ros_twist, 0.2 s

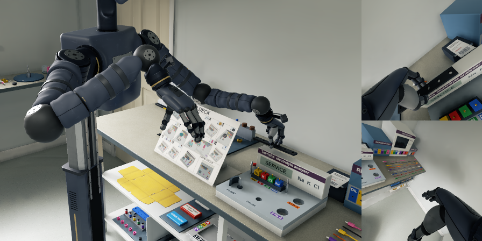R 486 -257 459, 0 0 -100, 100 0 0, 96, tips 15 -12 123, 21 106 124, 4 106 125, -13 107 122, -28 104 102. L 632 347 195, 0 1 -100, -40 -92 -1, 19, tips 15 -30 124, 24 -64 125, 7 -64 125, -10 -42 56, -22 -41 51. Base. Camera 907 -1123 894, -41 83 -39, 89 45 3

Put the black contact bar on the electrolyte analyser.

right_twist: {linear: {x: 0.000, y: 0.000, z: 0.000}, angular: {x: 0.00, y: 0.00, z: 0.00}}
right_gripper: {position: 0.096}
right_thumb: {thumb_x: 0.000, thumb_y: 0.000, thumb_z: 0.000}
right_index: {index_x: 0.000, index_y: 0.000, index_z: 0.000}
right_middle: {middle_x: 0.000, middle_y: 0.000, middle_z: 0.000}
right_ring: {ring_x: 0.000, ring_y: 0.000, ring_z: 0.000}
right_little: {little_x: 0.000, little_y: 0.000, little_z: 0.000}
left_twist: {linear: {x: 0.027, y: -0.212, z: -0.119}, angular: {x: 0.00, y: 0.00, z: 0.00}}
left_gripper: {position: 0.004}
left_thumb: {thumb_x: 0.000, thumb_y: 0.000, thumb_z: 0.000}
left_index: {index_x: 0.000, index_y: 0.000, index_z: 0.000}
left_middle: {middle_x: 0.000, middle_y: 0.000, middle_z: 0.000}
left_ring: {ring_x: 0.000, ring_y: 0.000, ring_z: 0.000}
left_little: {little_x: 0.000, little_y: 0.000, little_z: 0.000}
cmd_vel: {linear: {x: 0.000, y: 0.000}, angular: {z: 0.00}}
